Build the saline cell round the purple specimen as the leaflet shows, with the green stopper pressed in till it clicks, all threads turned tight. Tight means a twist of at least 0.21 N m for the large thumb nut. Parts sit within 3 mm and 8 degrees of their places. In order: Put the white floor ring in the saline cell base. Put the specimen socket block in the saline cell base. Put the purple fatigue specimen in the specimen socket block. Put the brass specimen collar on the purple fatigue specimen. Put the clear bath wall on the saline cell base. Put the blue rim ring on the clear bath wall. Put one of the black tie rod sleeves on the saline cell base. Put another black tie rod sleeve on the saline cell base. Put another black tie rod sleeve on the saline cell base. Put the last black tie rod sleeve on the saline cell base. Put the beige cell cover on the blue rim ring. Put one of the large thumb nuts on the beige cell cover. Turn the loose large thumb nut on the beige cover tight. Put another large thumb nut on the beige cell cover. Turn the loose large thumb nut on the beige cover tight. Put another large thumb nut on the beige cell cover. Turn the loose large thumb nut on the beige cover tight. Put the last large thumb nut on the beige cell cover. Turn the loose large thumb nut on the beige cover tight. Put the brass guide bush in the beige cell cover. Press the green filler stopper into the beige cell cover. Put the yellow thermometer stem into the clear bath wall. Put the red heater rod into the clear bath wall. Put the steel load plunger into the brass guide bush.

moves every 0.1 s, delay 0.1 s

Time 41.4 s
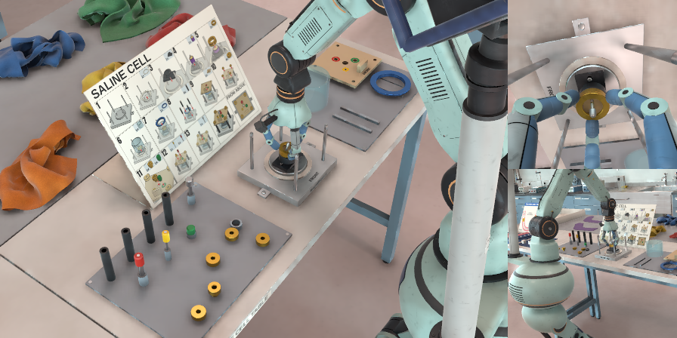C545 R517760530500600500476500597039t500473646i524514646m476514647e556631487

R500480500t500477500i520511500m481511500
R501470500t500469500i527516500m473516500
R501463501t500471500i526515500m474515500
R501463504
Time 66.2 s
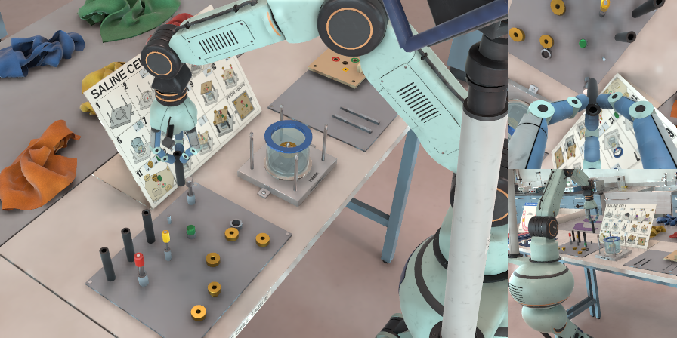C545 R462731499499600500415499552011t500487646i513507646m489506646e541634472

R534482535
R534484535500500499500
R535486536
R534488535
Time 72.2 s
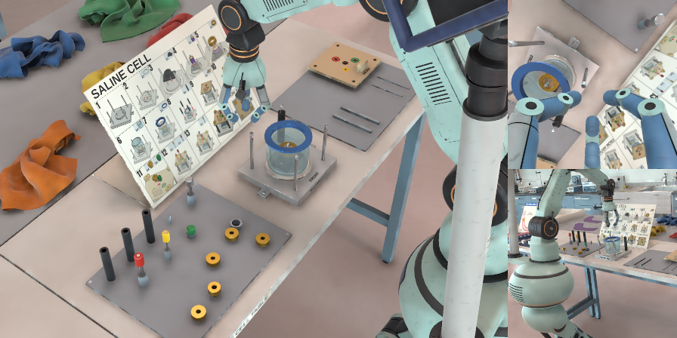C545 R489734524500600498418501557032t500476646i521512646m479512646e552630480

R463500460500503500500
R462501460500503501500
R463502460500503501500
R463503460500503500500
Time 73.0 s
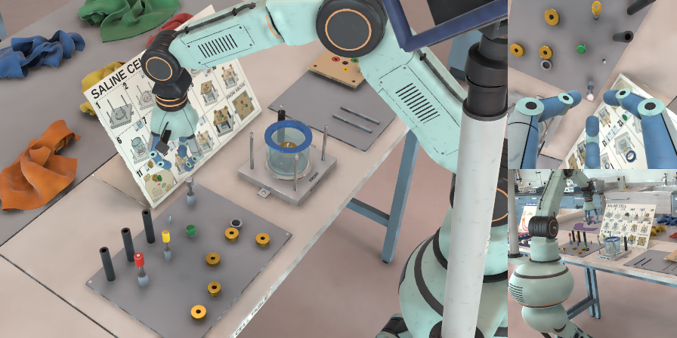C545 R453737488500600500424501565032t500476646i521512646m479512646e533640469

R467513464500502500500
R474517472
R481520480500501501500
R489521489
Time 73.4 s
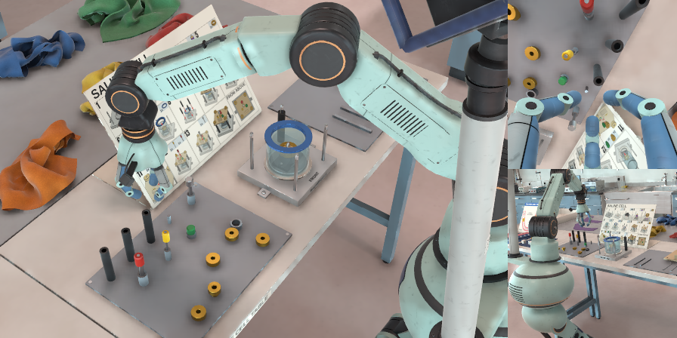C545 R443744477501600500425501566032t500476646i521512646m479512646e524649464

R496517496
R500510500
hold
R500500500
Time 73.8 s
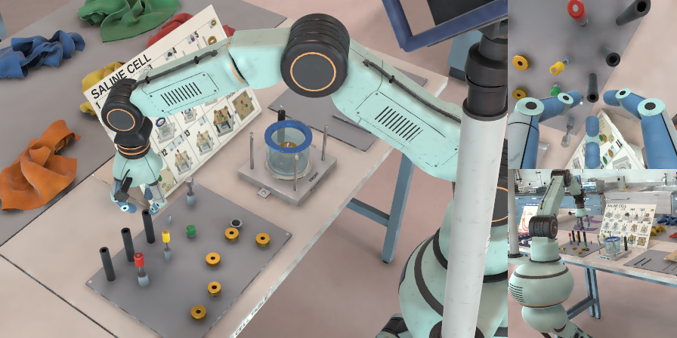C545 R442749476500600500425500566032t500476646i521512646m479512646e522652464

hold
R500501500
R500509500
R499516500
R499518500
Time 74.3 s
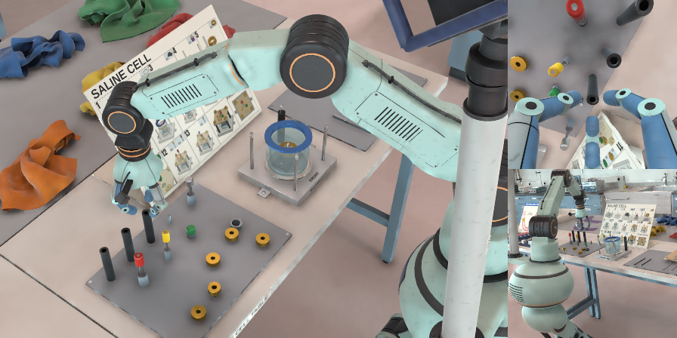C545 R442752476500600500425500566032t500476646i521512646m479512646e521653464

R499515500
R500509500
hold
hold
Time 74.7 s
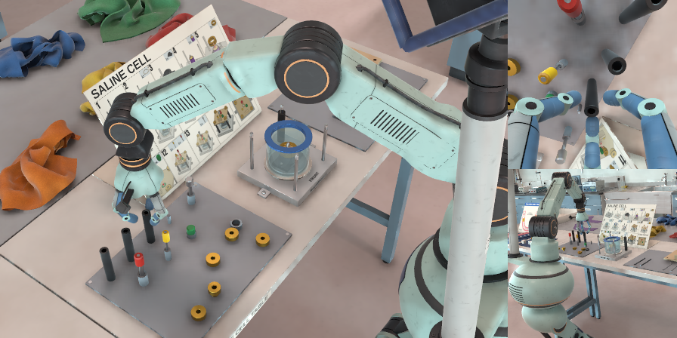C545 R442756476500600500425500566032t500476646i521512646m479512646e520655464

Rt500503500i496498500m504498500
hold
Rt500503501i496498500m504498500
Rt500503501i496498500m504497500
Rt500504500i496498500m504498500
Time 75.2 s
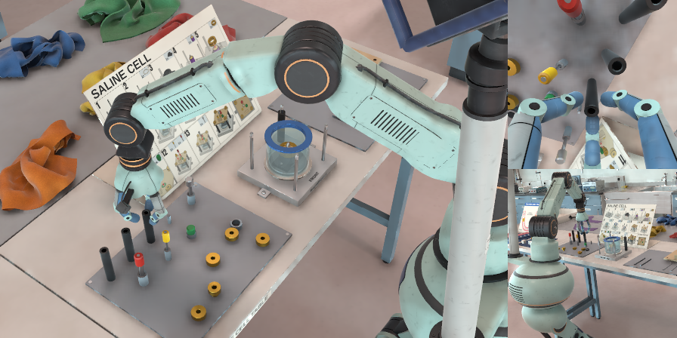C545 R442756476500600500425500566024t500479647i517510647m483510646e520655464

Rt500505500i496498500m504498500
Rt500505500i496498500m504498500
Rt500505500i496497500m504497500
Rt500503500i496497500m502499500
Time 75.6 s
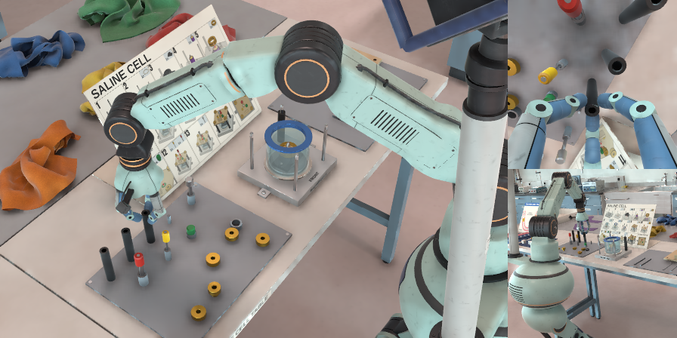C545 R442756476500600500425500566015t500485647i513507647m487508647e520655464

Rt500503498i496498498m504498498
Rt500508496i491495494m510494494
Rt500512493i485492490m516490490
R500499500t500511495i487493492m514491492
R500490500
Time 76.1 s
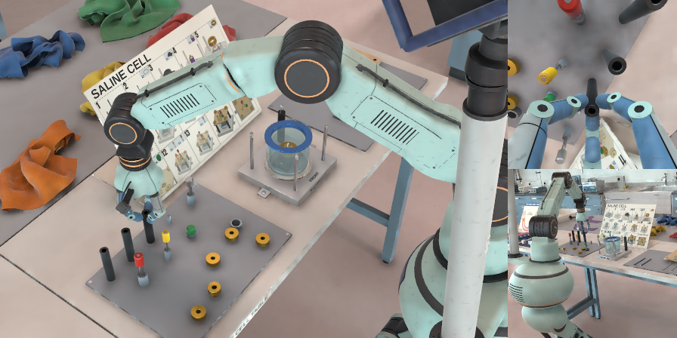C545 R442757476500600500425500566012t500486646i511506646m488508646e520655464

R501480500
R504472502
R507467507
R516465516
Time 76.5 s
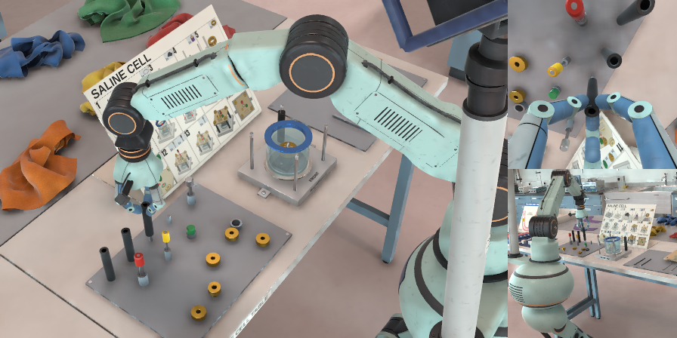C545 R443747477500600500425500566012t500486646i511506646m487508646e524649464

R525466524
R532469530i486494492m515491491
R535473533t500511494i486493492
R536476535t500512494i485493491m516490490
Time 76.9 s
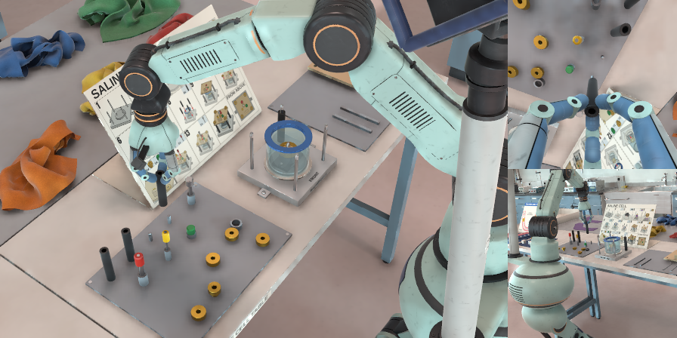C545 R454733488499600500425500566012t500486646i511506646m488508646e536637468

R537479535
R538481536
R537482536
R537483536
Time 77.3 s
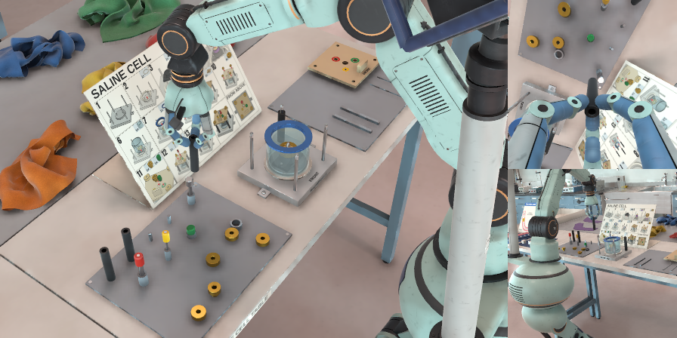C545 R471724503499600499425500566011t500486646i511506646m488508646e548629472

R538485536
R538489536
R535494534
R530501529
